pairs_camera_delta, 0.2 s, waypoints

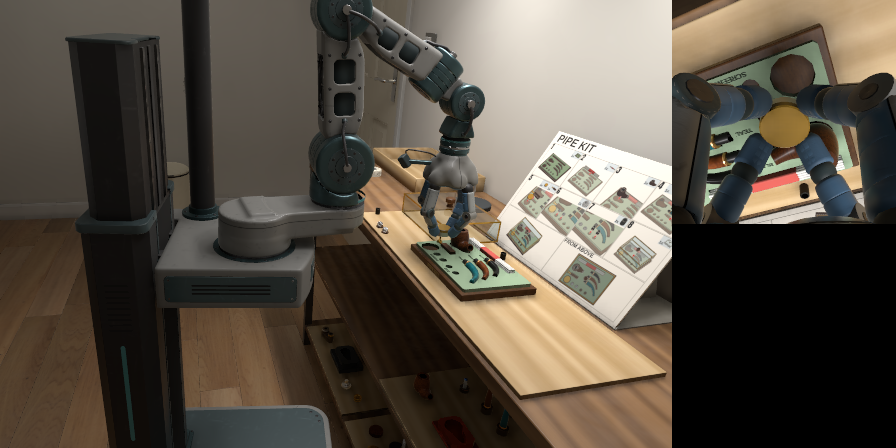R 227 4 1076, -6 93 37, 76 -20 62, 32, tips 0 -25 158, 26 0 158, 0 26 158, -26 0 157. Base. Camera 474, 6 -93 -37

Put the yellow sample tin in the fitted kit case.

position x=-19 y=+16 z=+14 rotation rx=+0.1 ry=+1.2 rz=+1.0 grip=-15 thumb thumb_x=+0 thumb_y=+3 thumb_z=-1 index index_x=-4 index_y=+0 index_z=-1 middle middle_x=+0 middle_y=-5 middle_z=-1 ring ring_x=+2 ring_y=+0 ring_z=-1 | base forward=+0 left=+0 turn_left=+0.0
